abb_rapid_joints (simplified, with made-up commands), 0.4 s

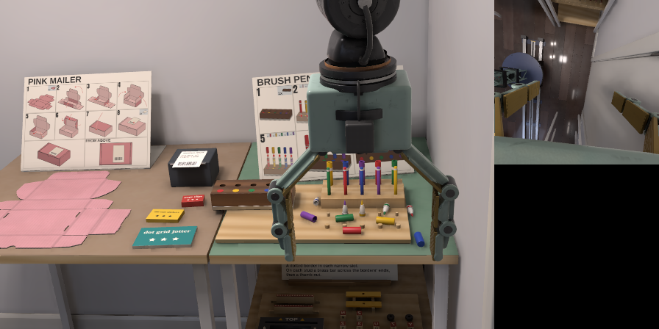R joints 80 33 119 0 28 -80, 141 -645 1066, 0 0 -100, 0 -100 0, 176. Torso joints 252. Base. Camera -629 -641 1519, 91 16 -38, 14 -99 -9
MoveAbsJ [80.3,33.3,118.7,0.0,28.0,-80.2], v10, fine, tool0;
g_MoveTo 176.0;
Set_torso [252.0];
Set_base [0.0,0.0,0.0];

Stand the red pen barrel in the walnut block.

MoveAbsJ [80.1,33.3,118.7,-0.2,28.0,-79.9], v20, fine, tool0;
Set_base [9.1,0.0,0.0];
